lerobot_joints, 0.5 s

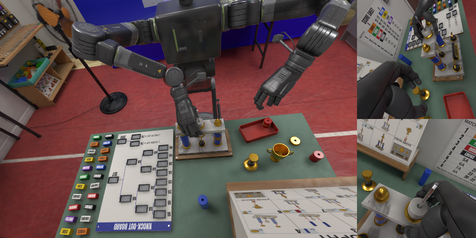R joints 118 21 -125 117 55 -48 120, 447 3 1058, 0 30 -96, 100 1 0, 50, tips 15 15 125, 21 79 125, 4 80 125, -13 80 122, -28 79 109. L joints 114 71 -107 111 114 -58 -24, 416 256 1132, 0 -1 -100, -51 86 -1, 38, tips 15 -21 124, 24 -73 125, 6 -74 126, -10 -40 66, -21 -39 59. Torso joints 382. Base. Camera 828 28 1641, -59 -15 -80, -1 98 -18
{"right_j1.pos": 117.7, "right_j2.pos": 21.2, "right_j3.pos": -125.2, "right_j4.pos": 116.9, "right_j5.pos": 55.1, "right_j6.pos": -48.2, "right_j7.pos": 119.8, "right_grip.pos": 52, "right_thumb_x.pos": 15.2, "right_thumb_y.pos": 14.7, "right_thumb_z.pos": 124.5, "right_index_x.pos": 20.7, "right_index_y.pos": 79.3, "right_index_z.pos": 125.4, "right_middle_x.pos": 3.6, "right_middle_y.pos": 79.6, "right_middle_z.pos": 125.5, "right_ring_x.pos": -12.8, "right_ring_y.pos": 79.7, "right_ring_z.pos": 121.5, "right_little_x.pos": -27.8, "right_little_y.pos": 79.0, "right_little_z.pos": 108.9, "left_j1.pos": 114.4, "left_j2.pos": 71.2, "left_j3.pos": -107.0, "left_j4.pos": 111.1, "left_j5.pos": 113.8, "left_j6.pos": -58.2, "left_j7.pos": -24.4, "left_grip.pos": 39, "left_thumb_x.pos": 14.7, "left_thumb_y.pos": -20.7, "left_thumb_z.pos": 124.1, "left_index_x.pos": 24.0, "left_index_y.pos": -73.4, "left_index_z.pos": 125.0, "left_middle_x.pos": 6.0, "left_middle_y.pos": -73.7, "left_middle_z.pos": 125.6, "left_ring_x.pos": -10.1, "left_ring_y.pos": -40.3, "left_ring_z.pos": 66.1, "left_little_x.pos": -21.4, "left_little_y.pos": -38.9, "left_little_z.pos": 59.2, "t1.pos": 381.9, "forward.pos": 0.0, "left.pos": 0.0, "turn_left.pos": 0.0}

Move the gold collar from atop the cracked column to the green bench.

{"right_j1.pos": 122.4, "right_j2.pos": 22.5, "right_j3.pos": -123.7, "right_j4.pos": 117.3, "right_j5.pos": 62.4, "right_j6.pos": -48.1, "right_j7.pos": 115.2, "right_grip.pos": 36, "right_thumb_x.pos": 18.2, "right_thumb_y.pos": 55.7, "right_thumb_z.pos": 111.3, "right_index_x.pos": 20.0, "right_index_y.pos": 55.6, "right_index_z.pos": 120.4, "right_middle_x.pos": 4.1, "right_middle_y.pos": 66.1, "right_middle_z.pos": 122.4, "right_ring_x.pos": -12.4, "right_ring_y.pos": 74.1, "right_ring_z.pos": 120.8, "right_little_x.pos": -27.0, "right_little_y.pos": 75.8, "right_little_z.pos": 109.0, "left_j1.pos": 113.8, "left_j2.pos": 69.3, "left_j3.pos": -107.3, "left_j4.pos": 112.2, "left_j5.pos": 111.7, "left_j6.pos": -56.0, "left_j7.pos": -20.3, "left_grip.pos": 71, "left_thumb_x.pos": 14.6, "left_thumb_y.pos": -3.5, "left_thumb_z.pos": 124.1, "left_index_x.pos": 24.0, "left_index_y.pos": -90.1, "left_index_z.pos": 125.1, "left_middle_x.pos": 6.1, "left_middle_y.pos": -89.8, "left_middle_z.pos": 125.1, "left_ring_x.pos": -10.2, "left_ring_y.pos": -40.6, "left_ring_z.pos": 65.7, "left_little_x.pos": -21.0, "left_little_y.pos": -38.9, "left_little_z.pos": 59.2, "t1.pos": 381.9, "forward.pos": 0.0, "left.pos": -0.1, "turn_left.pos": 0.0}
